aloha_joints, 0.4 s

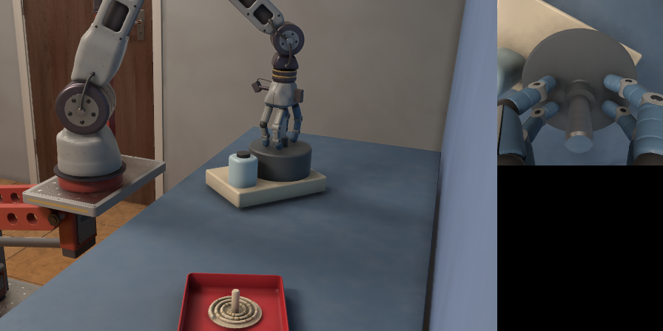R joints -24 18 114 0 48 -53, 744 194 131, 0 0 -100, 23 97 0, 57, tips 18 -36 147, 18 37 146, -18 36 146, -18 -36 146. Torso joints 311. Camera 1111 -1124 551, -30 89 -34, 94 34 4
[-0.418, 0.312, 1.988, 0.006, 0.844, -0.923, 0.45, 0.018, -0.036, 0.147, 0.018, 0.037, 0.146, -0.018, 0.036, 0.146, -0.018, -0.036, 0.146, 0.311]

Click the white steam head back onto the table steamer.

[-0.425, 0.244, 1.926, 0.005, 0.975, -0.915, 0.45, 0.018, -0.036, 0.146, 0.018, 0.036, 0.146, -0.018, 0.036, 0.147, -0.018, -0.037, 0.146, 0.311]
